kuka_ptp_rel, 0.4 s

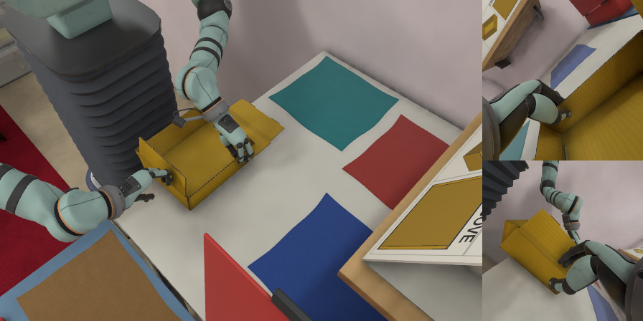R joints 49 51 -66 70 -52 63 63, 475 -161 70, 0 43 -90, 2 90 43, 32, tips 13 20 104, 17 63 105, 3 65 105. L joints 35 12 -46 84 12 -83 88, 531 35 43, 22 1 -97, -97 -8 -22, 0, tips 12 -36 103, 18 -44 105, 2 -46 105. Torso joints 313. Base. Camera 915 -333 780, -42 41 -81, 71 71 -1

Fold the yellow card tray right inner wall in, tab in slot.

R: PTP_REL {A1 -0.77, A2 -0.97, A3 1.99, A4 1.10, A5 1.98, A6 -0.33, A7 -0.67}
R: GRIP(40.2)
R: SET_thumb({thumb_x 0.1, thumb_y 1.4, thumb_z -0.3})
R: SET_index({index_x -0.2, index_y -0.1, index_z -0.1})
R: SET_middle({middle_x 0.0, middle_y 0.8, middle_z 1.0})
L: GRIP(0.3)
